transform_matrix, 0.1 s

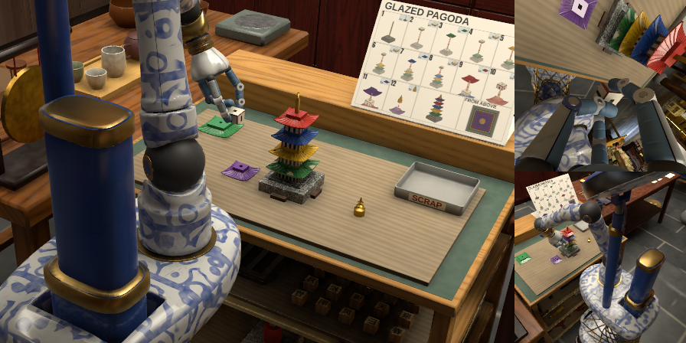R 403 96 1023, 1 -47 -88, -2 -88 47, 28, tips 0 17 121, 22 9 150, -23 10 150. Base. Camera -944 -722 1777, 76 42 -50, 50 -87 4
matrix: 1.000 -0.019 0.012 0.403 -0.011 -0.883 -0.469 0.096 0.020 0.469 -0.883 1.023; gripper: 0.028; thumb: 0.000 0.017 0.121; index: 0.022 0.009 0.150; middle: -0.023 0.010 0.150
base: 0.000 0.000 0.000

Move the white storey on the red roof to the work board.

matrix: 1.000 -0.020 0.011 0.400 -0.012 -0.887 -0.462 0.098 0.019 0.462 -0.887 0.972; gripper: 0.013; index: 0.012 0.007 0.147; middle: -0.011 0.009 0.147
